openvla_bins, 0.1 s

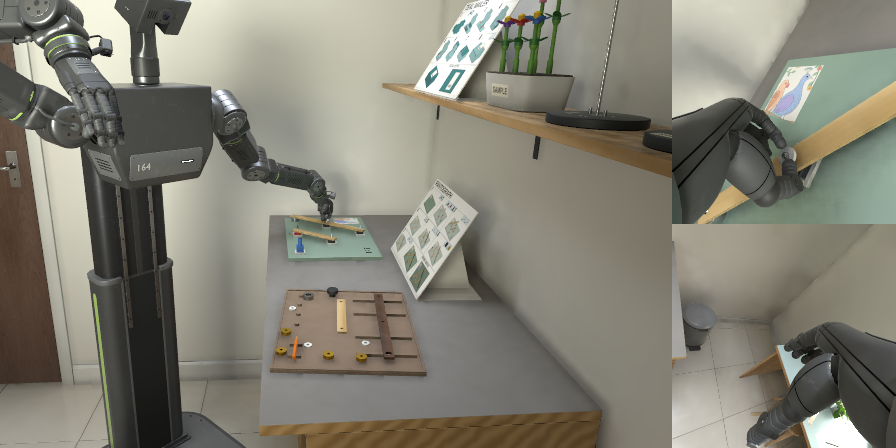R -361 -136 814, -3 95 30, 74 22 -63, 81, tips 13 -10 103, 18 89 104, 3 90 105, -11 90 102, -24 88 86. L -37 -13 2078, -3 95 31, -40 27 -88, 7, tips 15 -25 91, 15 -52 91, 5 -37 56, -8 -35 50, -18 -34 45. Base. Camera 657, 3 -95 -30

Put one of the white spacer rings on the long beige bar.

128 128 128 128 128 128 255 128 128 128 128 128 128 128 128 128 128 128 128 128 128 128 128 128 128 128 128 128 0 128 128 128 128 128 128 128 128 128 128 128 128 128 128 128 128 128 128
